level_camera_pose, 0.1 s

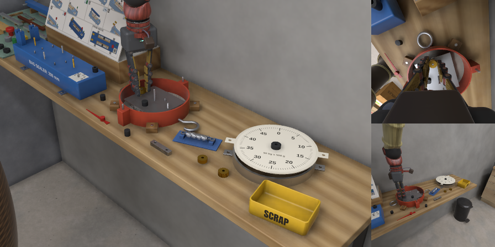R -127 671 1226, 0 100 -1, 89 0 45, 22. Camera 723, 0 55 84, 100 0 0
R468668556500600499589500545022

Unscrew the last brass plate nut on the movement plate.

R468667556500600499557500582018
